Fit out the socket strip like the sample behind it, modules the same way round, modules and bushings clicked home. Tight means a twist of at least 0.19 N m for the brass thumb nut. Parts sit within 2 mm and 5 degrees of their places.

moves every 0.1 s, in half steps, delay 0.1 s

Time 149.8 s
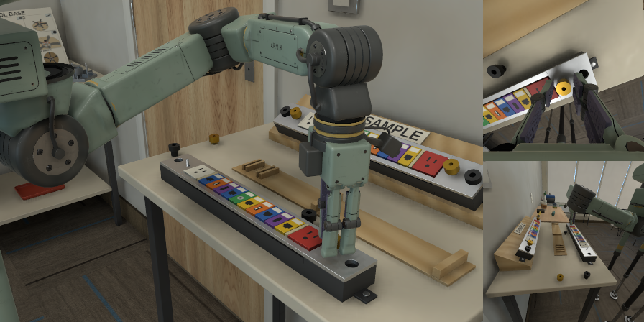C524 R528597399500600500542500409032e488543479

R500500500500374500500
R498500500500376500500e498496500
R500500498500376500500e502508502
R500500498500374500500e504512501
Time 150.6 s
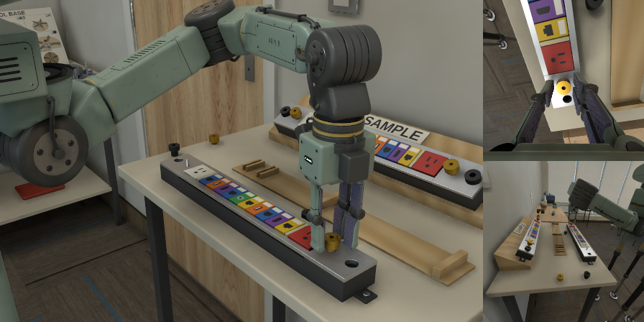C524 R528597399500600500585500552032e487540479

R502500500500376500500e500500500
R500500500500374500500e500504502
R500500500500376500500e502508502
R500500500500374500500
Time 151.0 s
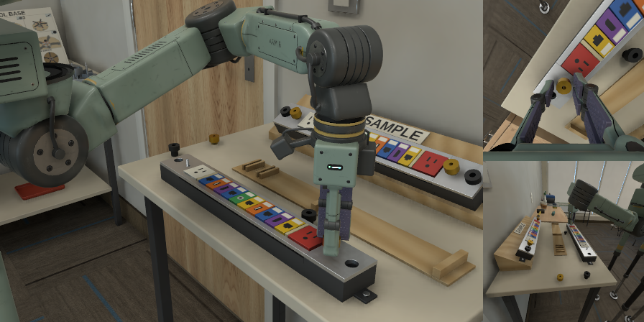C524 R528597399500600500502500600032e487541479

R500500500500374500500e500504502
R500500502500382500480
R502500500500428500500
R500500500500470500500
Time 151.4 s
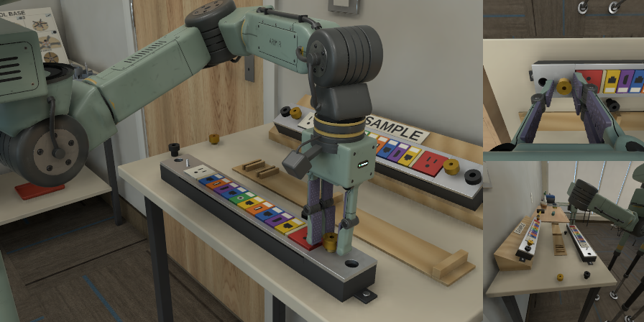C524 R528597399500600500434500575029e487541479

R500500500
hold
hold
hold
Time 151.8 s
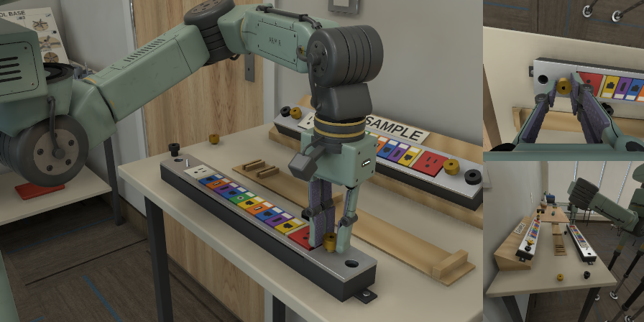C524 R528597399500600500430500572022e487540479

hold
R500500498500508500500
R500500498500550500500
R500500498500594500500
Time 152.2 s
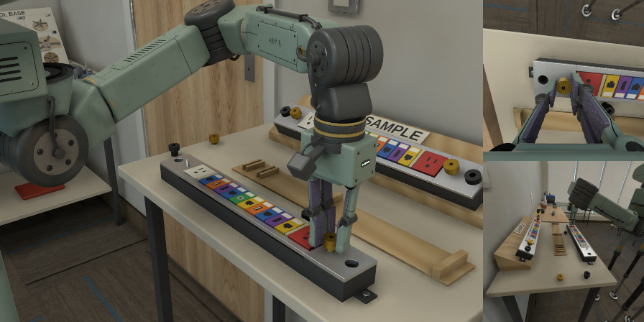C524 R528597399500600500434500575022e487540479

R500500498500620500500e513538503
R500500500500626500500
R500500500500624500500e511536502
R500500500500624500500
